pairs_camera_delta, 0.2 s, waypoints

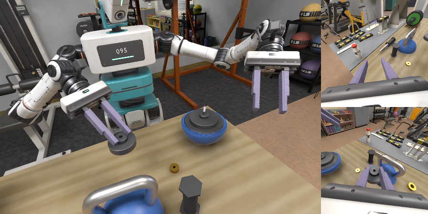R -110 78 451, 69 71 -13, -62 48 -63, 35. L 290 0 440, -22 93 -31, -94 -11 32, 51. Base. Camera 506, -9 -83 -55

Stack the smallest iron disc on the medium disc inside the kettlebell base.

R: position x=+79 y=-47 z=+40 rotation rx=-1.0 ry=-7.4 rz=-5.7 grip=-35 | L: position x=+0 y=-1 z=+0 rotation rx=-0.5 ry=-0.8 rz=+0.0 | base forward=+0 left=+0 turn_left=+0.0
